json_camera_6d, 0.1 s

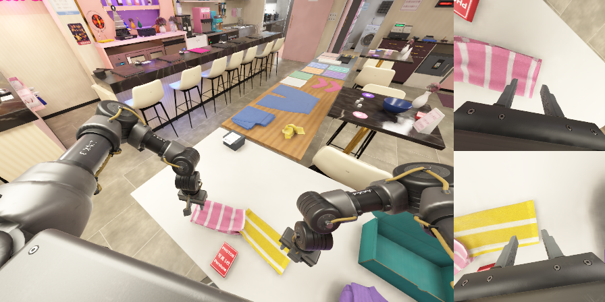R 236 380 564, 0 71 71, 74 47 -47, 48. L -140 252 693, 0 71 71, -97 -17 17, 47. Base. Head 15 45. Camera 754, 0 -71 -71
{"right": {"position": [0.236, 0.380, 0.564], "rotation": [0.668, -0.525, 0.527, 0.744, 0.471, -0.474], "gripper": 0.048}, "left": {"position": [-0.140, 0.252, 0.693], "rotation": [-0.241, 0.687, -0.686, -0.970, -0.174, 0.168], "gripper": 0.047}, "base": [0.000, 0.000, 0.000], "head": [0.264, 0.785]}

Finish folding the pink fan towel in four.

{"right": {"position": [0.236, 0.380, 0.564], "rotation": [0.668, -0.525, 0.527, 0.744, 0.468, -0.477], "gripper": 0.045}, "left": {"position": [-0.141, 0.252, 0.692], "rotation": [-0.242, 0.686, -0.686, -0.970, -0.174, 0.169], "gripper": 0.047}, "base": [0.000, 0.000, 0.000], "head": [0.264, 0.785]}
